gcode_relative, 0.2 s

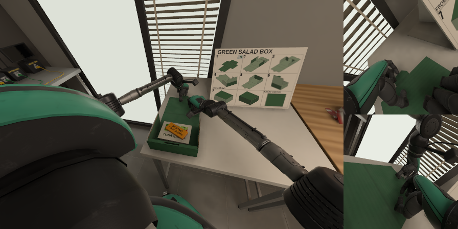R 518 309 869, 17 33 -93, 45 81 37, 2, tips 19 34 102, 19 58 107, 6 43 74, -10 40 66, -22 39 60. L 580 408 861, -7 -3 -100, -96 -27 8, 31, tips 16 -15 108, 16 -79 109, 6 -43 74, -10 -40 66, -21 -39 60. Base. Head 41 42. Camera 100 54 1334, 49 49 -72, 66 -75 -6

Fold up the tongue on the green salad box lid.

T1 G91 G1 X-0.1 Y0.0 Z-0.3 A0.0 B0.0 C0.0 S9.4
T2 G91 G1 X-0.3 Y-0.5 Z5.6 A0.0 B0.0 C0.0 S28.3
